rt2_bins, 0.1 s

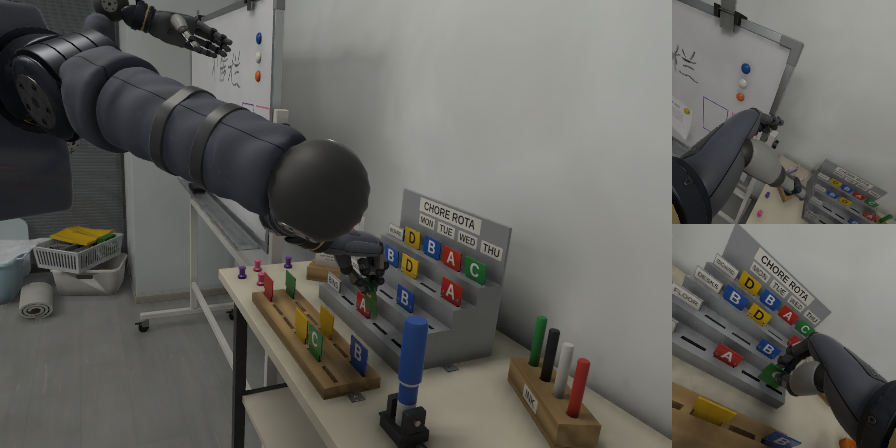R 472 -403 135, 31 -18 -93, 80 -47 36, 0, tips 15 41 124, 24 55 125, 6 54 125, -10 41 58, -21 40 53. L 580 111 539, 25 -83 -49, -97 -20 -15, 96, tips 15 12 123, 21 -106 124, 4 -106 125, -13 -107 122, -28 -104 102. Base. Camera -267 -816 468, 81 53 -26, 56 -82 7

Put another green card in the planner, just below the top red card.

0 142 123 136 127 127 128 255 128 128 128 128 128 128 128 128 128 128 128 128 128 129 127 128 128 128 128 128 128 0 128 128 128 128 128 128 128 128 128 128 128 128 128 128 128 128 128 128
